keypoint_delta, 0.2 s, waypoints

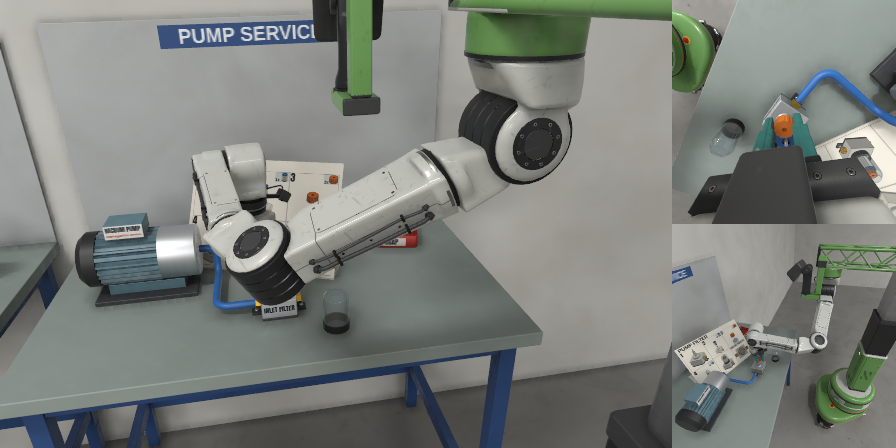R -185 511 926, 0 100 0, -83 0 56, 26. Base. Camera 1508, -1 42 91, 100 3 0

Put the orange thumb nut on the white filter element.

R525483531482500517521501483
